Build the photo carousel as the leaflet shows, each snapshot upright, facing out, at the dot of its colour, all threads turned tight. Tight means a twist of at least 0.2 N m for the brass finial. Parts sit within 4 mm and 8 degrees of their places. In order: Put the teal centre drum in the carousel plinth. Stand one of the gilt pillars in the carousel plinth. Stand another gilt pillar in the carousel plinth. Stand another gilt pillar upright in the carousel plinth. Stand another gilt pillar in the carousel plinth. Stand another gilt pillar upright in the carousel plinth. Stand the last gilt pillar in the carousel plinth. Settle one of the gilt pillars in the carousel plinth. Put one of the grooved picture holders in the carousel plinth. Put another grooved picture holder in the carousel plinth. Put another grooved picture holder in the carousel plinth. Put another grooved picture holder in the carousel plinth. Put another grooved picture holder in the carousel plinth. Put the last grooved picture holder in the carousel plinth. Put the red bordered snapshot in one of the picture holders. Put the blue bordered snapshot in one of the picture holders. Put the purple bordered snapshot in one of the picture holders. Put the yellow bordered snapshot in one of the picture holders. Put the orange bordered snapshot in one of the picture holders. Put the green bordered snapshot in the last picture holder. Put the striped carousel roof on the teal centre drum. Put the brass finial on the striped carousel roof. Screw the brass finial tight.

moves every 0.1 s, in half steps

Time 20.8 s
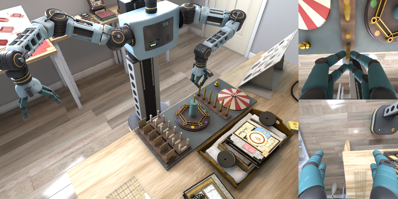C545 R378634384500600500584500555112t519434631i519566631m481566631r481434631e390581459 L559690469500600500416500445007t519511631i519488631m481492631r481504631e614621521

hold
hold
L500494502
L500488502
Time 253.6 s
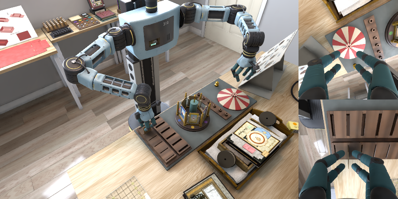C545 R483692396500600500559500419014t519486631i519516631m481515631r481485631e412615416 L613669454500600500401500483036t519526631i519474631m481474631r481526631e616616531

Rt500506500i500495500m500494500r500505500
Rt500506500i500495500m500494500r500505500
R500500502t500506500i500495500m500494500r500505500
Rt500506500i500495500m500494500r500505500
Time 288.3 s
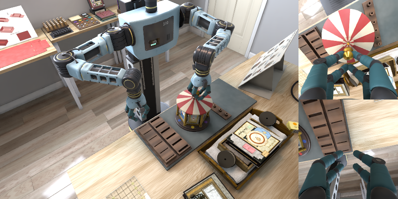C545 R474671396500600500409500458022t519481631i519519631m481519631r481481631e403611423 L547660413500600500598500519012t519514630i519486630m481495630r481505630e584616480

L501498504
L498498514
L497500526
L496504530
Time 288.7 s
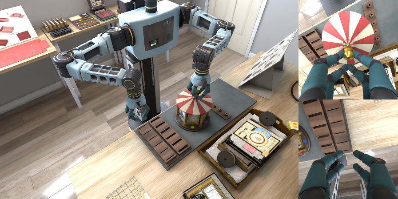C545 R474671396500600500409500458022t519481631i519519631m481519631r481481631e403611423 L547660416500600500598500519012t519515631i519486630m481495630r481505630e585616481

L496506526
L497510518
L498510510
L499514504
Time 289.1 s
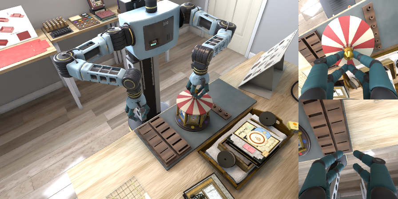C545 R474671396500600500409500458022t519481631i519519631m481519631r481481631e403611423 L546662418500600500598500519012t519515631i519486630m481495630r481505630e587617482

L500514502
L501514502
L501514502
hold
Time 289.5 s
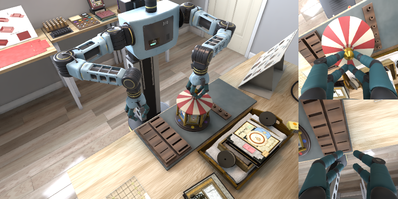C545 R474671396500600500409500458022t519481631i519519631m481519631r481481631e403611423 L546662418500600500598500519011t519515631i519487630m481495630r481505630e587617482

hold
L502502500
L502494500t500486494i500519491
L501488494
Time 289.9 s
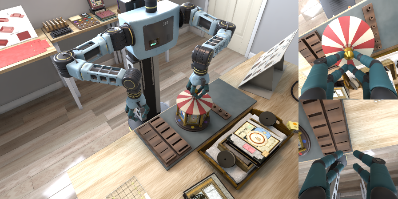C545 R474671396500600500409500458022t519481631i519519631m481519631r481481631e403611423 L546662418500600501598500519011t519515631i519487630m481495630r481505630e587617482

L503484488
L504486483
L505490481
L503496486
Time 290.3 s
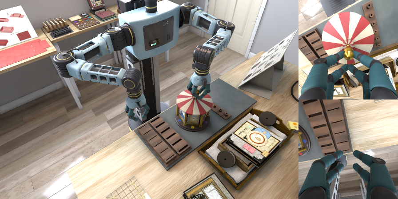C545 R474671396500600500409500458022t519481631i519519631m481519631r481481631e403611423 L547660415500600501598500519011t519515630i519487630m481495630r481505630e585616481

hold
hold
L501498502
hold
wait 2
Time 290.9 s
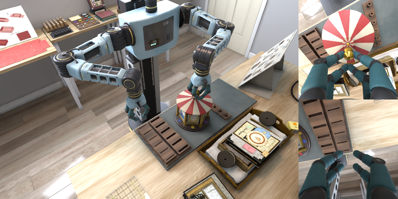C545 R474671396500600500409500458022t519481631i519519631m481519631r481481631e403611423 L547660414500600500598500519011t519515630i519487630m481495630r481505630e584616480

L498500514
L496502526
L495506530
L496508524
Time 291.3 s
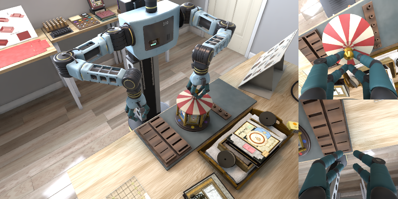C545 R474671396500600500409500458022t519481631i519519631m481519631r481481631e403611423 L546661417500600500598500519011t519515630i519487630m481495630r481505630e586616482

L498510514
L500510506
L499512504
L499514504
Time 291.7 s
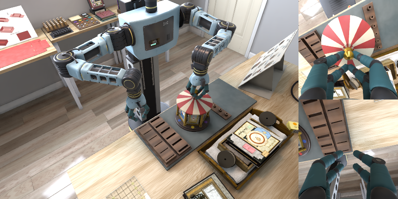C545 R474671396500600500409500458022t519481631i519519631m481519631r481481631e403611423 L546663418500600500598500519011t519515630i519487630m481495630r481505630e587617482

hold
hold
L501502504
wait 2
L497502503500526500500t500485493i500525486m500524485r500476485
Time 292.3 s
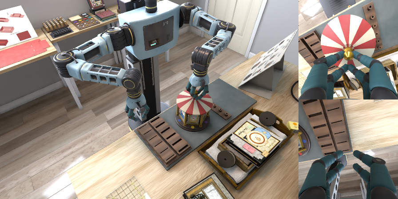C545 R474671396500600500409500458022t519481631i519519631m481519631r481481631e403611423 L546664418500600500598500519011t519514630i519486630m481495630r481505630e587618482

L493502502500556500500t500476487i500537475m500535472r500465473
L487502503500592500500t500473485i500540471m500537468r500463469
L482502506500616500500
L481502510500630500500i500539471m500537468
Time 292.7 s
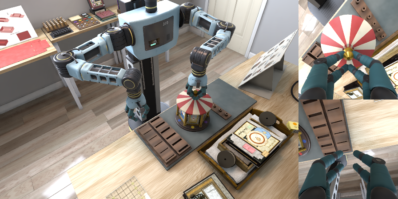C545 R474671396500600500409500458022t519481631i519519631m481519631r481481631e403611423 L544664418500600501599500485010t519514630i519487630m481496630r481505630e586617481

L482502514500636500500
L485502517500636502500
L488502522500636502500
L492502523500636502500
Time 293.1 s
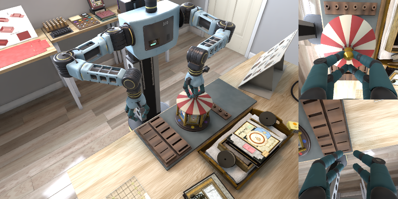C545 R474671396500600500409500458022t519481631i519519631m481519631r481481631e403611423 L541664420500600500551500414010t519514630i519487630m481496630r481505630e586616482

L496502524500638500500
L500502525500638500500
L504502526500638500500
L511502523501636502500
